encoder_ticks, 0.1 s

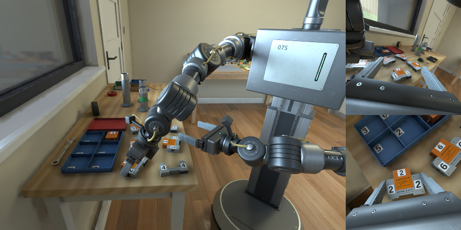R joints 90 -1 -134 30 -73 10 17, 715 -302 19, 16 -45 -88, -94 -33 0, 89. L joints 52 6 -62 76 -32 16 -135, 538 -194 115, -1 -100 -6, -100 1 0, 102. Torso joints 718. Camera 1023 124 445, -69 -58 -43, -65 76 3
3068,2041,522,2395,1215,2160,2238,89,2642,2113,1338,2911,1688,2232,509,102,718

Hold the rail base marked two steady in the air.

3092,2051,537,2424,1197,2151,2243,79,2642,2114,1338,2913,1688,2231,509,102,718
